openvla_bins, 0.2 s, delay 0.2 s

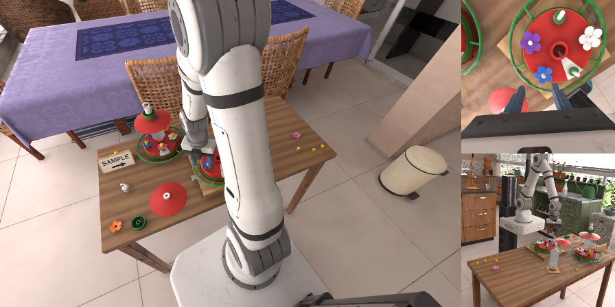R -109 34 759, 0 61 79, 98 15 -11, 51. Base. Head -31 52. Camera 740, 0 -62 -79

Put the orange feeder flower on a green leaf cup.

100 152 118 127 121 119 125 128 128 128 128 128
